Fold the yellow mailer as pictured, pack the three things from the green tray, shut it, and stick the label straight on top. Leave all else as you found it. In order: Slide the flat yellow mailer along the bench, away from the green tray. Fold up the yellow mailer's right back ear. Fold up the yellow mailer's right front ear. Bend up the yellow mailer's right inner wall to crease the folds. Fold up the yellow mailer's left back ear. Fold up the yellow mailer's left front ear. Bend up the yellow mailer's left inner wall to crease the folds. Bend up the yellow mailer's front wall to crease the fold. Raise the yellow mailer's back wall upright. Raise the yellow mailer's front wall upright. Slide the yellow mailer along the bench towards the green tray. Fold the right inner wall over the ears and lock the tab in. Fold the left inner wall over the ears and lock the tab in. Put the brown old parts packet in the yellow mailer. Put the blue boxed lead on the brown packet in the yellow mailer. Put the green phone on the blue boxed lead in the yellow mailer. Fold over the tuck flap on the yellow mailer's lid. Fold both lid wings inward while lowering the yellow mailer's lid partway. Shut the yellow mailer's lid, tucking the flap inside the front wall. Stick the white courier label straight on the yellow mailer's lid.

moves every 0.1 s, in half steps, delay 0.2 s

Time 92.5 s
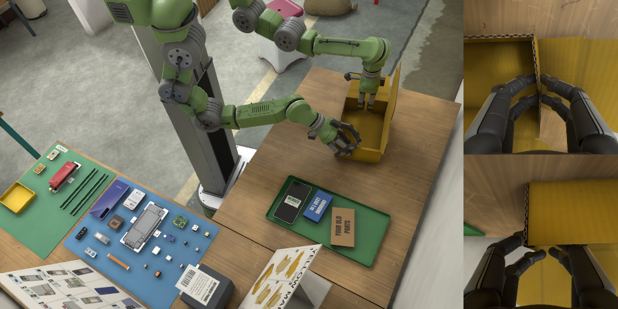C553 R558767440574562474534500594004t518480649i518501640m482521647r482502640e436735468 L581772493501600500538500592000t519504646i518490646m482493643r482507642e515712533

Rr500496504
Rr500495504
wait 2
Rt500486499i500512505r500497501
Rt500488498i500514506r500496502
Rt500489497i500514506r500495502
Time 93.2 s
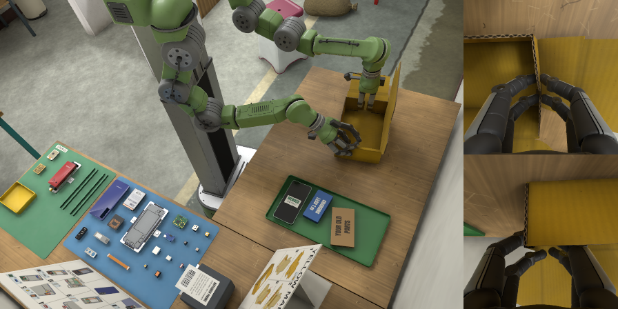C553 R559767440574562474534500594004t518480649i518501640m482521647r482502640e436735468 L581772493501600500538500592000t519504646i518490646m482493643r482507642e515712533

Rt500495500i500512503r500493504
Rt500500501i500507500r500492505
Rt500502502i500503499r500493505
Rt500503501i500500499
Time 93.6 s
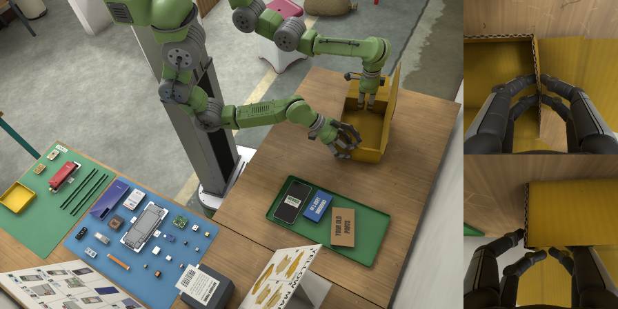C553 R559767440574562474534499594031t518468647i518515646m482521647r482502638e436735468 L581772493501600500538500592000t519504646i518490646m482493643r482507642e515712533

hold
Rr500494504
Rr500495504
hold
Rr500496504
hold
R496510500
R496502500r500495504
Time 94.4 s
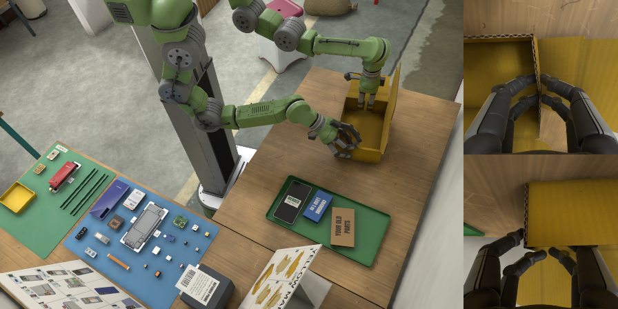C553 R559767440574562474534499594032t518470649i518518645m482521647r482502639e436735468 L581772493501600500538500592000t519504646i518490646m482493643r482507642e515712533

R498496500r500493505
R498490500r500493504
R498490500r500493503
Rr500497500
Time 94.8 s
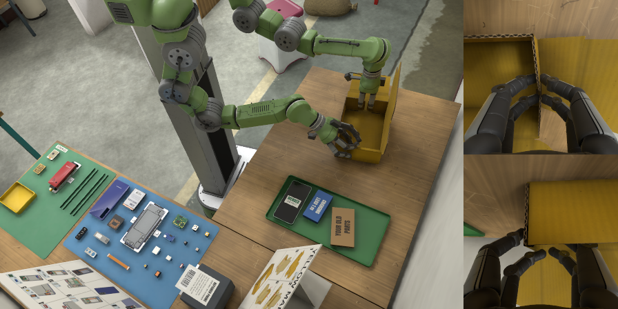C553 R559767440573563474533500594032t518470649i518518645m482521647r482501641e436735468 L582772493501600500538500592000t519504646i518490646m482493643r482507642e515712533

Rr500500498
Rr500503496
Rt500502499r500504497
R500496500500500502500t500506498i500506501m500503500r500482505
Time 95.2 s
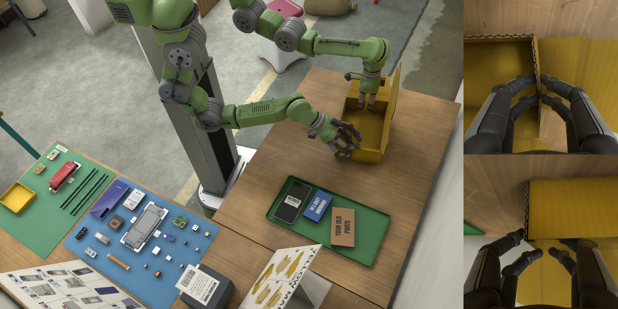C553 R558766440573563474534500594032t518470649i518518645m482521647r482496643e436734468 L582772493501600500538500592000t519504646i518490646m482493643r482507642e515712533

R502480494505500514500t500501498i500510501m500507500r500473506
R505464488510500529500i500509501r500476505
R507468488515500543500t500498500
R509480491519500551500
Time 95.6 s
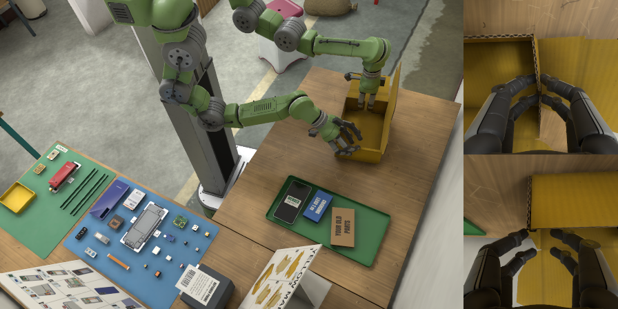C553 R559763439568569476534499594035t518473647i518525646m482525647r482480645e439734467 L582772493501600500538500592000t519504646i518490646m482493643r482507642e515712533

R508486493520500555500
R508488493520500557500
R509486491518500559500
R505488488518498555500
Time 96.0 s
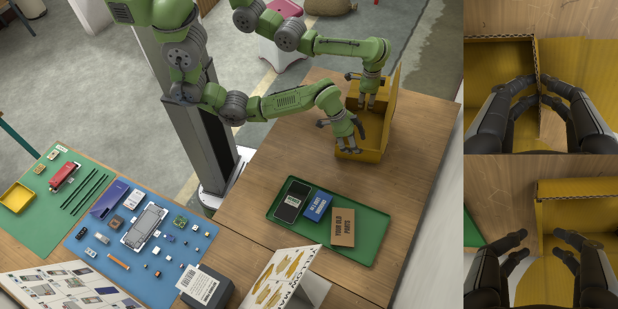C553 R560760437538592487534499594040t518472647i518528646m482528647r482472646e460725462 L582772493501600500538500592000t519504646i518490646m482493643r482507642e515712533

R498494476515498541500
R490502467508500525500
R489504477503500512500
hold
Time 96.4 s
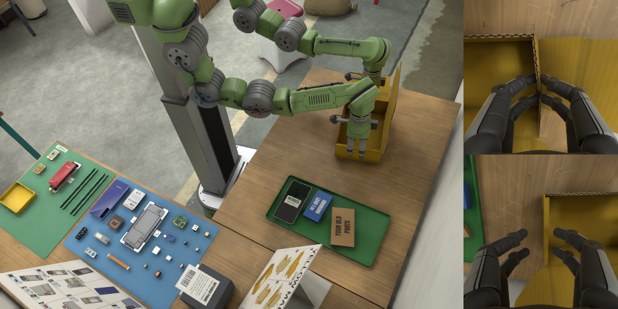C553 R560759433503600500533499594040t518472647i518528646m482528647r482472646e483709455 L582772493501600500538500592000t519504646i518490646m482493643r482507642e515712533

R496500500
hold
hold
hold
